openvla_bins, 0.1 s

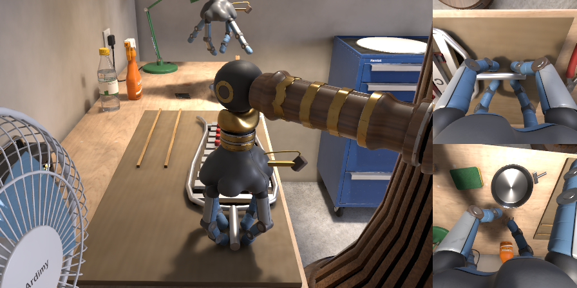R 7 -353 1441, 0 90 44, -66 33 -68, 23, tips 0 -21 179, 143 0 160, 0 21 179, -145 0 158. L 35 161 734, 0 90 44, 70 32 -64, 42, tips 0 31 179, 31 0 179, 0 -31 179, -30 0 179. Base. Camera 499, 0 -90 -44

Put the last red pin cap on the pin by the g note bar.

128 128 128 128 128 128 30 128 128 128 128 128 128 128 128 128 128 128 128 128 128 128 128 128 128 42 128 128 128 128 128 128 128 128 128 128 128 128 128 128 128
